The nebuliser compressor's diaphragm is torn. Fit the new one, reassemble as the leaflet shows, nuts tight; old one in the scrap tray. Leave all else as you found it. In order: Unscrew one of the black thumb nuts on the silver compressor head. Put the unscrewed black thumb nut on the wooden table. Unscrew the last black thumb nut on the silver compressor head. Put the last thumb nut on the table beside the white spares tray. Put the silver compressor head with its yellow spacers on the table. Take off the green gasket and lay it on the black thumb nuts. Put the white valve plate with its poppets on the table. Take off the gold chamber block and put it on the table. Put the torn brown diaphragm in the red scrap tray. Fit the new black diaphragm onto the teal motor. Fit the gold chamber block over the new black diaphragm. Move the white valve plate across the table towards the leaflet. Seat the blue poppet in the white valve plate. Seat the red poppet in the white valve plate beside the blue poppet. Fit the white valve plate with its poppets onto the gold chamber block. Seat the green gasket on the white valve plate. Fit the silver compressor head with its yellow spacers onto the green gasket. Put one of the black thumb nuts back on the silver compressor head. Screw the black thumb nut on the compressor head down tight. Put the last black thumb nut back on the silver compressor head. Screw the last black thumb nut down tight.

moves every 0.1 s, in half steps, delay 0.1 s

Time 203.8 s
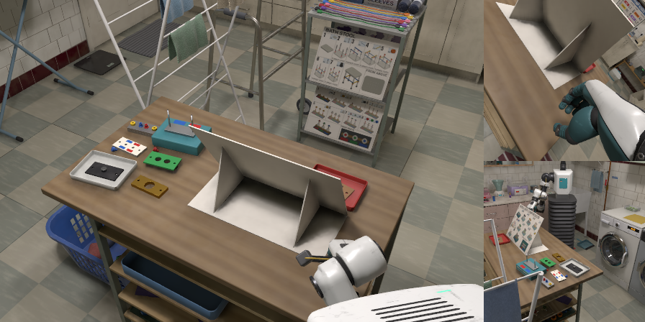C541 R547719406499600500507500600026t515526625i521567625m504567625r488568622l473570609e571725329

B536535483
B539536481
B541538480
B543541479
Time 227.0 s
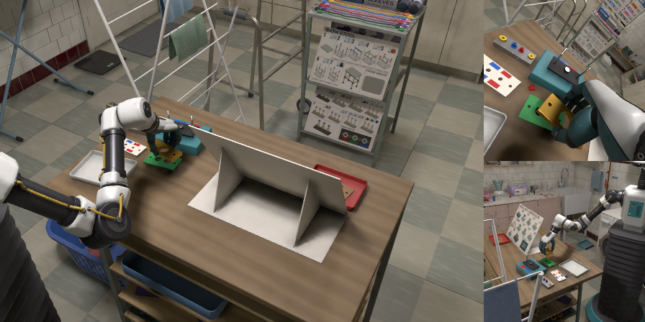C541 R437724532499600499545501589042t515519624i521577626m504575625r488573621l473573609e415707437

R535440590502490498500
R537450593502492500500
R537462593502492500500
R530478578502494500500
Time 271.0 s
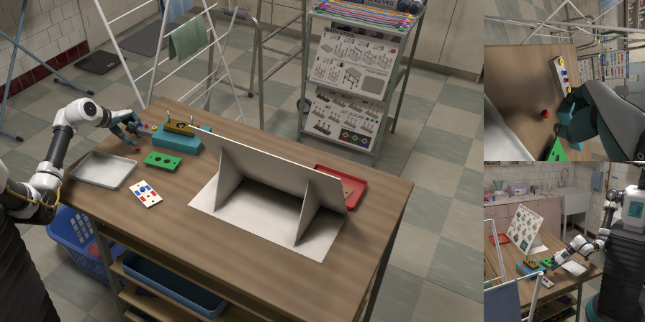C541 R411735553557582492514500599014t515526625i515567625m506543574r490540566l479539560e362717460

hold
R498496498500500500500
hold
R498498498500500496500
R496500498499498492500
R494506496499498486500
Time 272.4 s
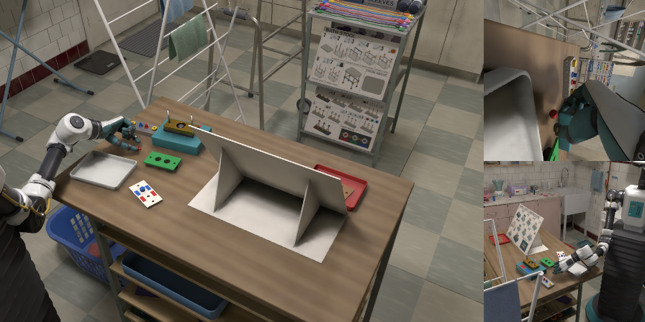C541 R409741553578562492509500600014t515526625i515567625m506543574r490540566l479539560e356719456

R498510498
R498504498
hold
hold
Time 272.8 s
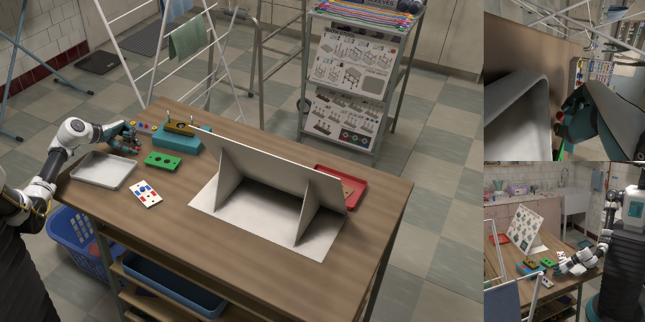C541 R409744553578562492509500600014t515526625i515567625m506543574r490540566l479539560e356720455

Rt500506500i500495500
hold
Rt500506500i500495500
Rt500505500i500495500
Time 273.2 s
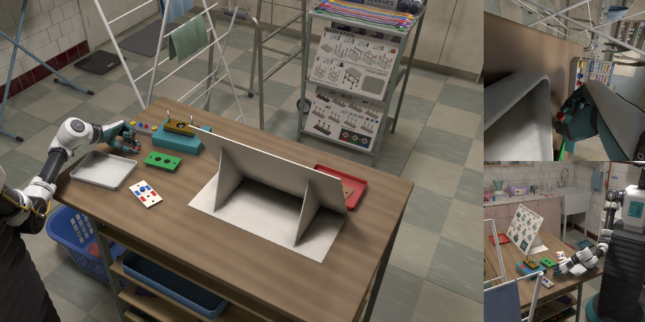C541 R409744553578562492509500600007t515531625i515563625m506543574r490540566l479539560e356720455

Rt500505500i501495500
Rt500502499i500499499
Rt501506498i501495498m500500499r500500499l500500499
Rt501508497i501493497m500500497r500500497l500500497
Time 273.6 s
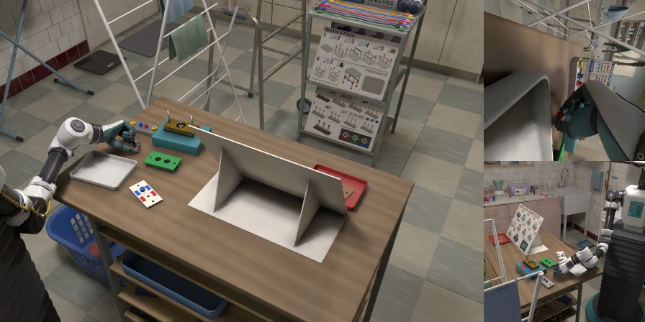C541 R409744553578562492509500600004t515534625i515562625m506544574r490540566l479539560e356720455

Ri501493498
R498498498m500500497r500500497l501500497
Rm500500497r500500497l501500498
Rm500500497l500500498
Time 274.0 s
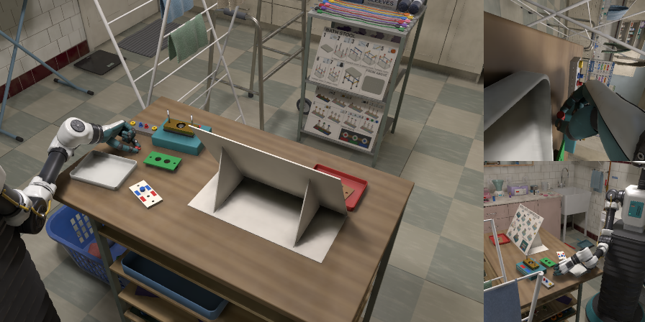C541 R409744553578562492509500600003t515535624i516561625m506544571r491540562l479539556e356720455

Rt501506498m500500497r500500497l500500498
hold
Rm500500497r499501498l500501498
hold
R500494498
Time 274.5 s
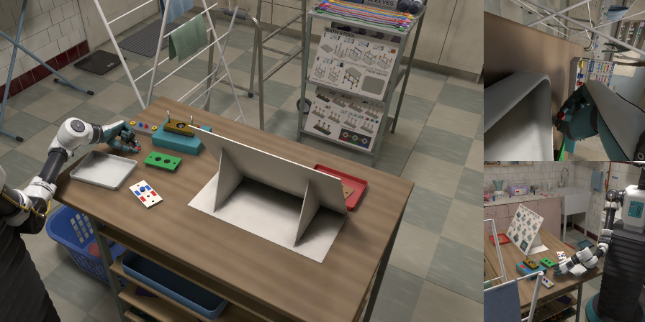C541 R409744553578562492509500600003t515535624i516561625m506544566r490540559l479540553e356720455

R500486498500500504500m500501499r500501499l500501499
R500476498501500510500
R500466498501500516500
R502464496504500520500
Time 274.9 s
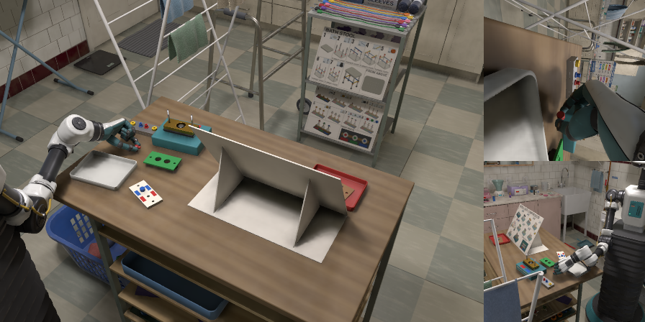C541 R409742552575566493509500600004t515534624i516561625m506545565r490541558l478541552e357720456

R504464494504502522500
R505470484504508524500
R508472473506514526500
R513478463508518527500
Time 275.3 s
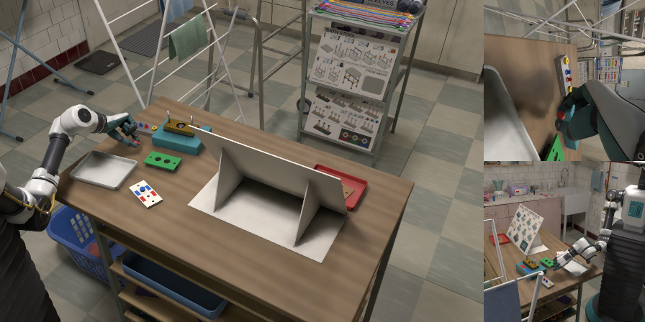C541 R410736550563577493513499599004t515534624i516561625m506545565r490541557l478541552e359719457

R517480459510520529500
R517482457510520529500
R516482455510520529500
R516484455508522529500
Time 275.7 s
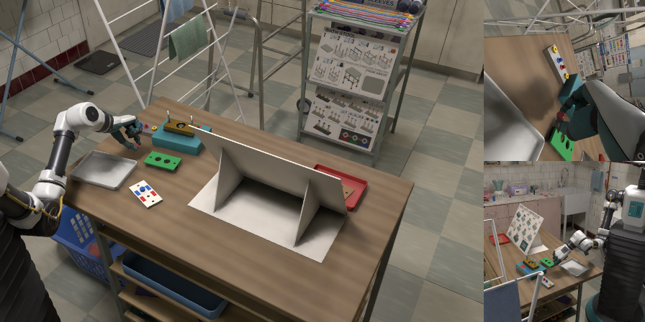C541 R413733542545589492526496596004t515534624i516561625m506545565r490541557l478541552e365721453

R516484455508522529500
R516482455508522529500
R516484455510520529500
R518484454510520529500
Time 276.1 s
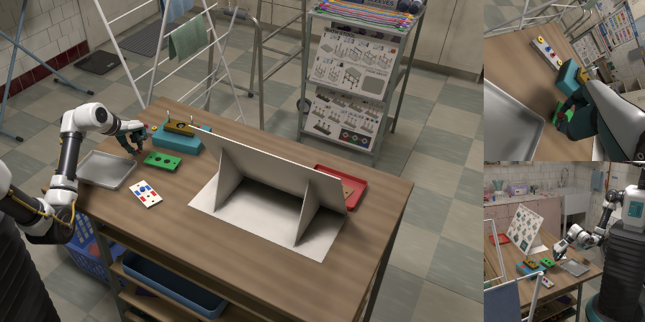C541 R416731533524597493542496591004t515534624i516561625m506545565r490541557l478541552e376722447

R518486454510522529500
R516486455510524527500
R513492457514524521500
R511496461515526517500
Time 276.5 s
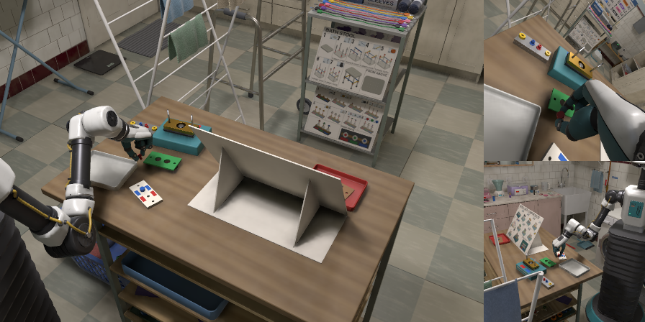C541 R419729524504600499556498583004t515534624i516561625m506545565r490541557l478541552e391721437

R509500463517530513500
R509500463519532513500
R509502463519532511500
R509502465517530511500
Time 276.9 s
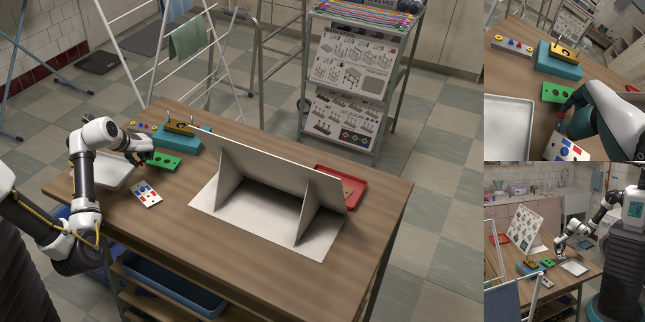C541 R421729517496599512572495569004t515534624i516561625m506545565r490541557l478541552e401718423

R509504465517530511500
R509504465519530511500
R509502465519530511500
R507502465519530511500
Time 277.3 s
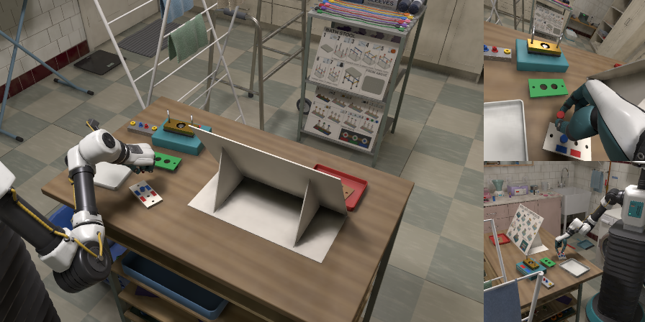C541 R423731510493596526586493551004t515534624i516561625m506545565r490541557l478541552e407714410

R507504465519532511500
R507504465519532511500
R509504465517532511500
R507504465517530511500
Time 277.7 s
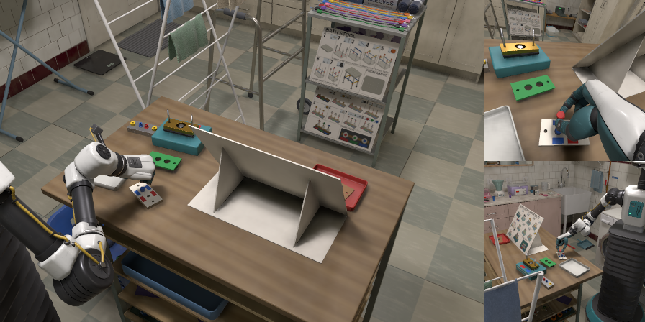C541 R425731503493591540595494530004t515534624i516561625m506545565r490541557l478541552e412707399

R507504467519530511500
R508506469517528511500
R506510475515524509500
R501516484510518505500
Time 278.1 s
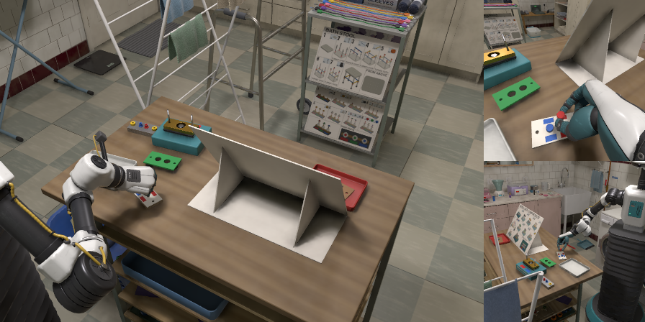C541 R427733497496585552600499510004t515534624i516561625m506545565r490541557l478541552e416700390

R499524492
R498524498
R498520500500500500500
R498512500
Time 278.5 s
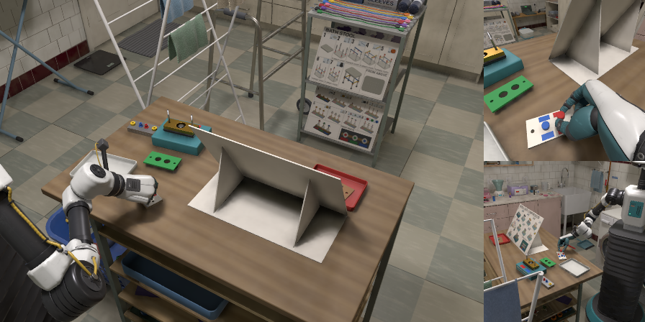C541 R428737495498583556600500504004t515534624i516561625m506545565r490541557l478541552e411703387

R498506502
hold
hold
hold
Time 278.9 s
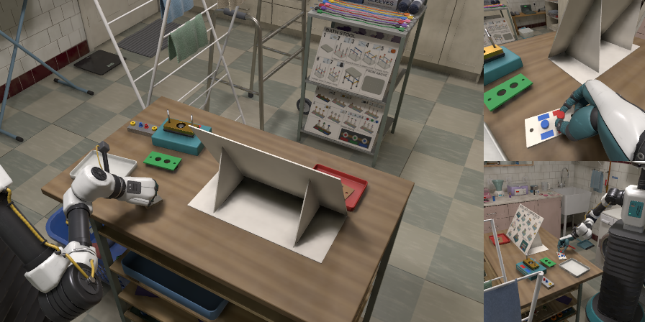C541 R428739495498583556600500503004t515534624i516561625m506545565r490541557l478541552e409705387

hold
hold
R496498504
hold
hold
R498498502
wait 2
R498500502
R498504502
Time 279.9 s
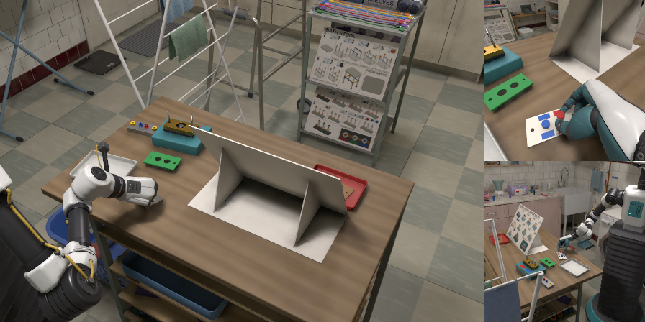C541 R428739495498583556600500504004t515534624i516561625m506545565r490541557l478541552e408705387

R498506502
R498504502
hold
hold
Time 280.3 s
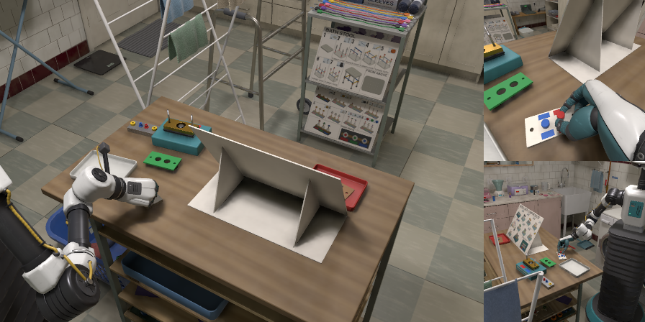C541 R428740495498583556600500504004t515534624i516561625m506545565r490541557l478541552e407706387

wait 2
R496498500
R496500500
R496502502
R498502502
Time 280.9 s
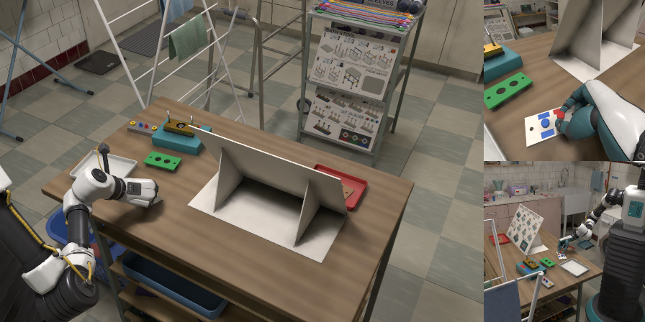C541 R428740495498583556600500503004t515534624i516561625m506545565r490541557l478541552e407706387

R498502502
R498502502
R496502502
hold
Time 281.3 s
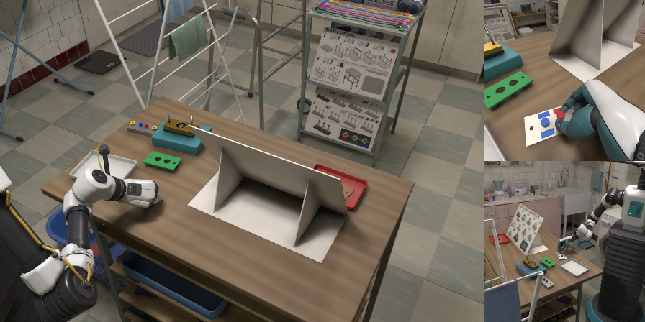C541 R428741495498583556600500504004t515535624i516561625m506545565r490541557l478541552e406707387

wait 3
Rt500504499i501494498r500501500
R498498502t500501500i500498500
R498496502t500499500i500501500r500499500
Rt500497500i500503500r500499500
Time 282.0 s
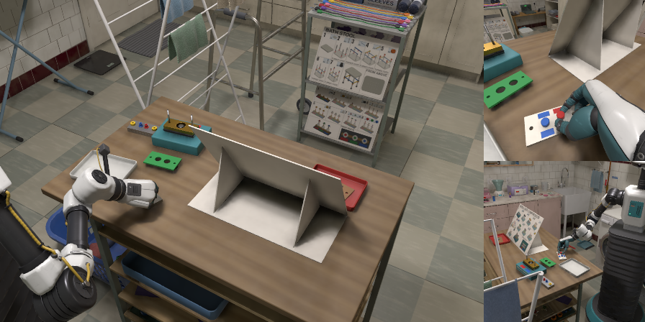C541 R427741495498583556600500504004t516534624i516562625m506545565r490542557l478541552e406707387

Rt500495500i500505500
Rt500496500
Rt500496500m500500502r500500502l500499502
Rt500497500m500501504l500500503
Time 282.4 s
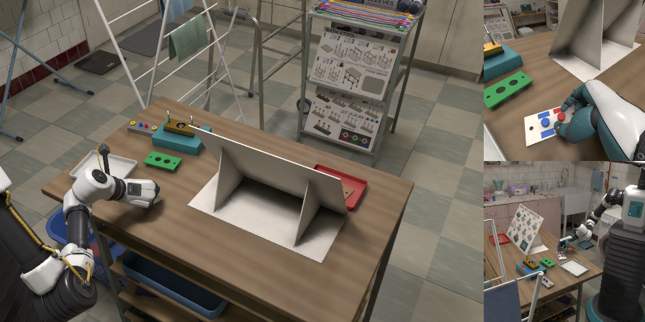C541 R427741495498583556600500503012t516529624i516566625m506545565r490541558l478541552e406707387

Rm500499506r500499506l500500503
Rm500500504l500500503
Rr500500504
Rm500500502r500500502
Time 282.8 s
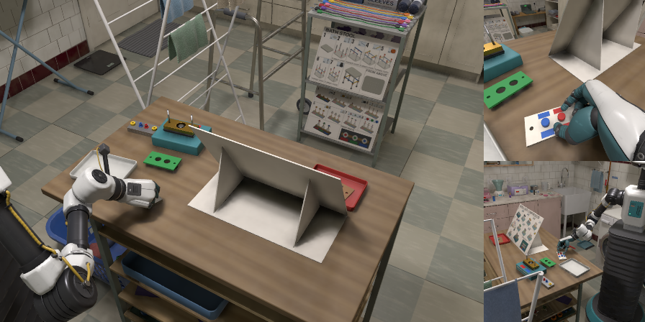C541 R427741495498583556600500504014t515527624i516567625m506545570r490540564l478541557e406707387

R498498500r500500502l500500501
Rm500500502l500500501
Rm500500502l501498503
hold
Rm500499501
R498494502m500499501
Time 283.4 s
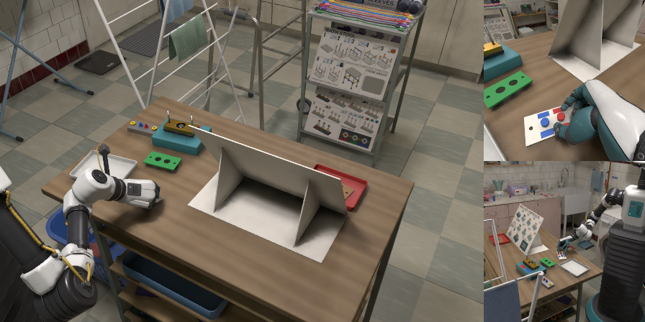C541 R427741495498583556600500504014t515527624i516567625m507544573r490540566l479539560e406707387

R498486502
R498478502
R496470504498498500500
R496468504492492497500
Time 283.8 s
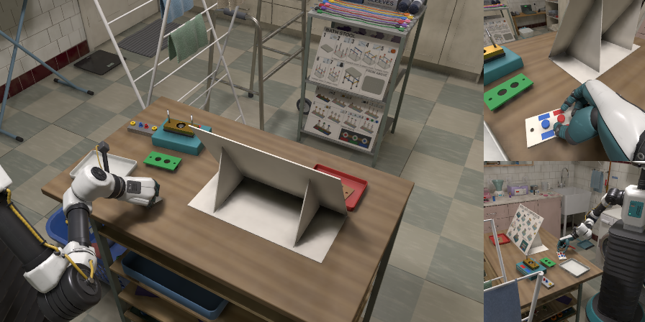C541 R428738495498583556600500504013t515527624i516567625m507543574r490540566l479539560e408705387

R495474508485484493500
R495482510479478492500
R495486512477474492500
R495488512475472490500
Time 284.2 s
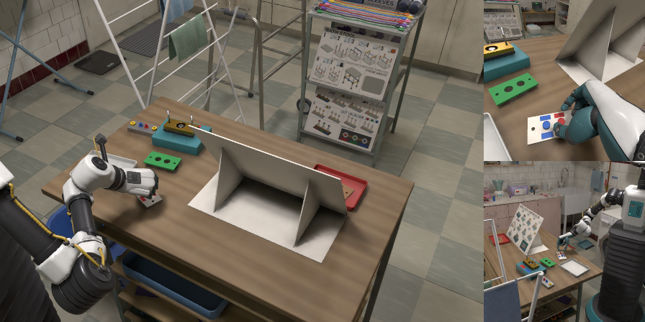C541 R427734496495589546599497516013t515527624i516567625m507543574r490540566l479539560e416701390

R493490513475472490500
R491490513475472490500
R493488513477474490500
R493488513477474492500
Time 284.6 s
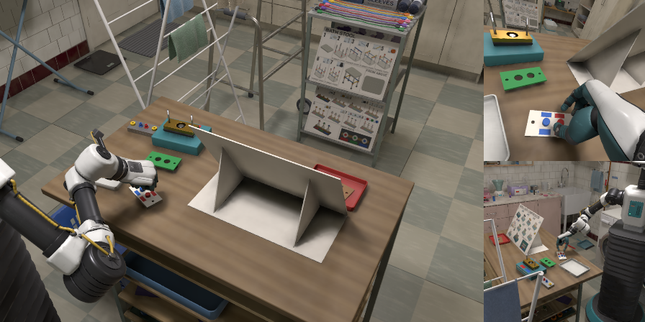C541 R426733497494596529593495536013t515527624i516567625m507543574r490540566l479539560e421698395

R493490513475472492500
R491490513475472490500
R491490515475472490500
R491490513479476492500
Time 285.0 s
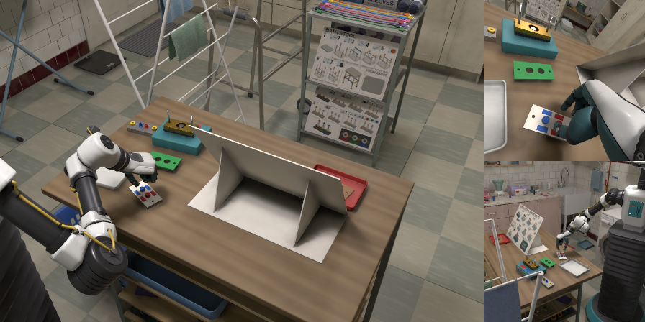C541 R425731499496599511584497553013t515527624i516567625m507543574r490540566l479539560e420701401

R493492509483482493500
R494496504490488495500
hold
hold
